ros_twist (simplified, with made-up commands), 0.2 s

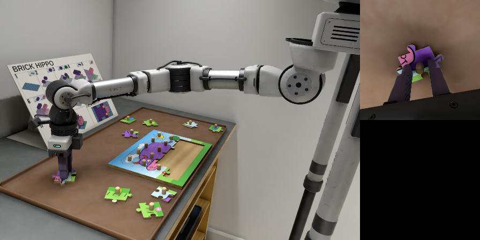R 798 280 29, 0 -1 -100, 42 -91 1, 27. Base. Camera 273 839 482, 32 -88 -35, -92 -37 10

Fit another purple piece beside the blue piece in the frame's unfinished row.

twist: {linear: {x: 0.000, y: 0.000, z: 0.000}, angular: {x: 0.00, y: 0.00, z: 0.00}}
gripper: {position: 0.001}
cmd_vel: {linear: {x: 0.000, y: 0.000}, angular: {z: 0.00}}
